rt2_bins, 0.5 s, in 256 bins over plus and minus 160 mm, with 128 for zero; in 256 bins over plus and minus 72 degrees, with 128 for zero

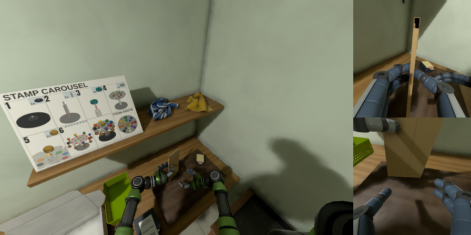R 543 -126 106, 65 54 -54, 68 -73 8, 88, tips 0 -52 145, 12 53 147, -12 53 147. L 595 -28 189, 75 -63 -21, -63 -77 9, 1, tips 0 10 145, 12 -9 147, -12 -9 146. Base. Camera 122 -12 945, 80 -10 -58, -13 -99 0

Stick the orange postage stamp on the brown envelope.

0 144 97 120 94 114 125 165 128 143 128 128 114 128 128 114 128 127 128 128 208 82 88 255 128 128 128 128 128 128 128 128 128 128 128 128
